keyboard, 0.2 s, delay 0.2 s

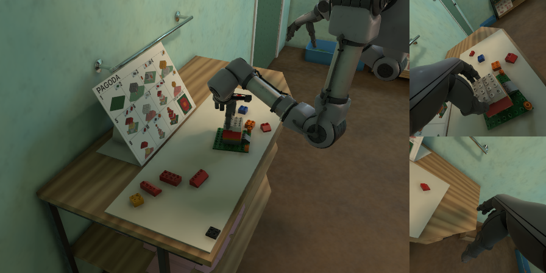R 402 590 1479, 6 100 8, -77 -1 63, 96, tips 15 -12 123, 26 105 124, 5 106 125, -16 106 122, -40 102 103. L 86 724 1092, 1 100 1, -17 1 -99, 57, tips 15 -11 124, 24 -83 125, 5 -83 125, -12 -43 55, -28 -40 51. Base. Camera 1583, 0 59 81, 100 0 0

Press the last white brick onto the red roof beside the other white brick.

L> d1 f4 s1 l1 x15
